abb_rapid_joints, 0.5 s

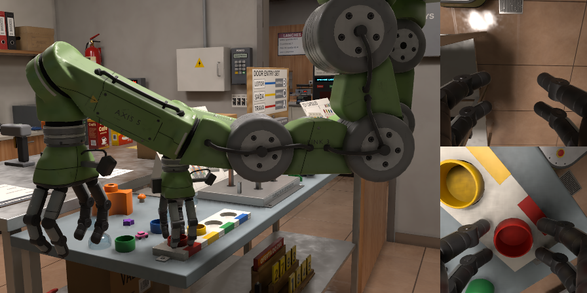R joints -37 3 65 38 131 133 27, 467 93 895, 0 0 -100, -77 64 0, 49, tips 19 -32 146, 18 33 146, -18 32 146, -18 -33 146. L joints 31 -14 92 40 107 162 -14, 443 415 996, 0 0 -100, 1 100 0, 49, tips 18 32 146, 18 -32 146, -18 -32 146, -18 32 146. Torso joints 713. Base. Camera -87 897 1241, 48 -87 -15, -88 -48 -2
T_ROB_R: MoveAbsJ [-36.9,2.9,64.6,38.0,130.7,133.5,27.4], vmax, fine, tool0;
T_ROB_R: g_MoveTo 48.9;
T_ROB_R: Set_thumb [18.6,-32.3,146.0];
T_ROB_R: Set_index [18.4,32.7,146.2];
T_ROB_R: Set_middle [-18.4,32.5,146.1];
T_ROB_R: Set_ring [-18.4,-32.6,146.0];
T_ROB_L: MoveAbsJ [30.8,-13.6,91.9,39.8,107.0,162.5,-14.1], vmax, fine, tool0;
T_ROB_L: g_MoveTo 48.8;
T_ROB_L: Set_thumb [18.4,32.4,146.2];
T_ROB_L: Set_index [18.4,-32.4,146.2];
T_ROB_L: Set_middle [-18.4,-32.4,146.2];
T_ROB_L: Set_ring [-18.4,32.1,146.2];
Set_torso [713.2];
Set_base [0.0,0.0,0.0];

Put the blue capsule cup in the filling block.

T_ROB_R: MoveAbsJ [-33.4,6.5,72.0,31.2,125.0,141.4,16.0], vmax, fine, tool0;
T_ROB_R: g_MoveTo 49.3;
T_ROB_R: Set_thumb [18.6,-33.0,146.0];
T_ROB_R: Set_index [18.4,33.3,146.1];
T_ROB_R: Set_middle [-18.4,33.1,146.0];
T_ROB_R: Set_ring [-18.4,-32.6,147.0];
T_ROB_L: MoveAbsJ [30.8,-13.5,91.8,39.8,107.0,162.5,-14.1], vmax, fine, tool0;
T_ROB_L: Set_thumb [18.4,32.5,146.2];
T_ROB_L: Set_index [18.4,-32.9,146.1];
T_ROB_L: Set_middle [-18.4,-32.9,146.1];
T_ROB_L: Set_ring [-18.4,32.2,146.1];
Set_base [0.1,-0.2,0.0];
